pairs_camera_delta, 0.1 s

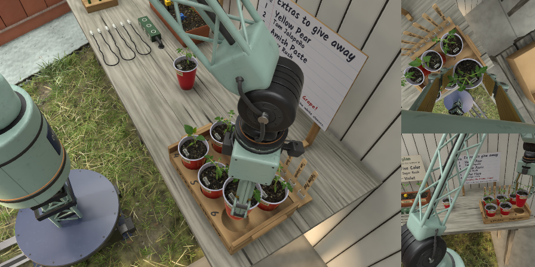R 100 140 719, -2 59 81, -24 78 -57, 88. Base. Camera 1672, 1 -59 -80

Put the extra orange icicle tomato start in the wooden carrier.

position x=+0 y=+16 z=+24 rotation rx=-0.4 ry=+0.3 rz=-0.3 grip=-6 | base forward=+0 left=+0 turn_left=+0.0
